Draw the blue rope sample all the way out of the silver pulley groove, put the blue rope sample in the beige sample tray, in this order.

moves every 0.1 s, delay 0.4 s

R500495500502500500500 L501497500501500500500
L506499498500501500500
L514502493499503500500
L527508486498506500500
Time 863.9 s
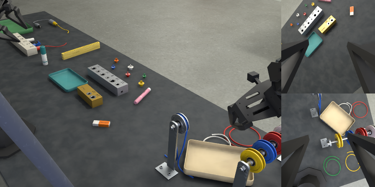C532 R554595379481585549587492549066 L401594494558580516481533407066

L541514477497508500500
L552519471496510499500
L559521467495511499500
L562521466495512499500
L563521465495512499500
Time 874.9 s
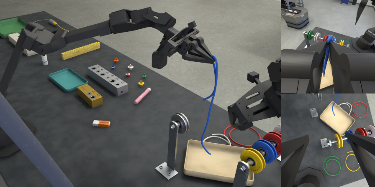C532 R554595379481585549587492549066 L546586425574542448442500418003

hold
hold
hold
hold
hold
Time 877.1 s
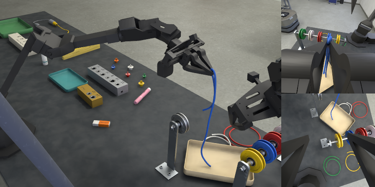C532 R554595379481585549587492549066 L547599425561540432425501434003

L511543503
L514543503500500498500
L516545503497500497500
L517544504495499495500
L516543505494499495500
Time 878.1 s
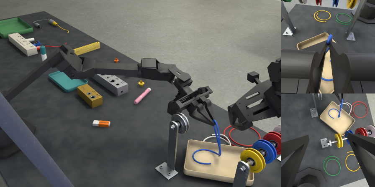C532 R554595379481585549587492549066 L555641427554545429420501440003

L494527496511500507500
L493524497512500507500
L495520499511500507500
L498511500
hold
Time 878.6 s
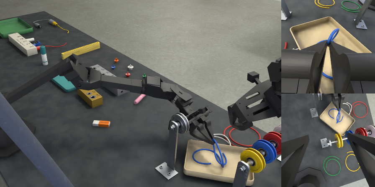C532 R554595379481585549587492549066 L555659427552551432421500439003

hold
hold
hold
L503491499500500499525
hold
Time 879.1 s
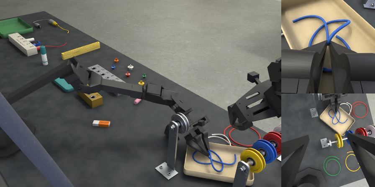C532 R554595379481585549587492549066 L553668427547563438421499439003

hold
hold
hold
L503492502500499498500
L502491503500499498506
L498487507
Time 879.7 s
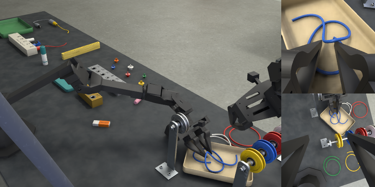C532 R554595379481585549587492549066 L553668426547563438420499440028

L493481514500499498512
L486471524
L482460536500497500511
L480446546501497499500
L479435547503498499509
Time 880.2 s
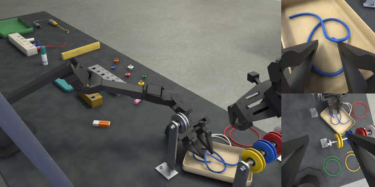C532 R554595379481585549587492549066 L552668426546563438420501441038

L476429542504499498500
L474431535504500499504
L477438528504501499500
L483448522
L490460514
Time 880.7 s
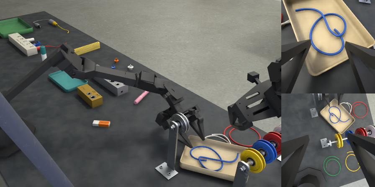C532 R554595379481585549587492549066 L543659440545566440421498439062

L495469506502500497500
hold
hold
hold
hold
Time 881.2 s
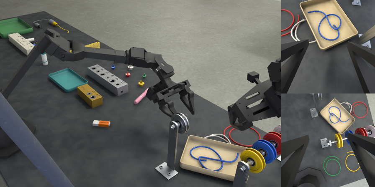C532 R554595379481585549587492549066 L536646450542569442421498439066

hold
hold
hold
hold
hold
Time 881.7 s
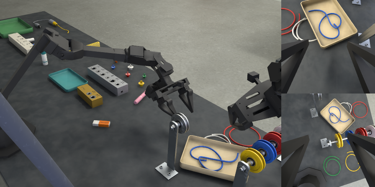C532 R554595379481585549587492549066 L536646450542570443421498439066

hold
hold
hold
hold
hold
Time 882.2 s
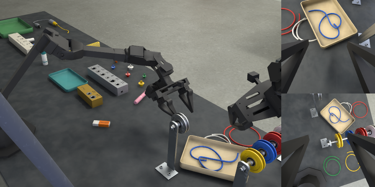C532 R554595379481585549587492549066 L536646450542570443421498439066

done
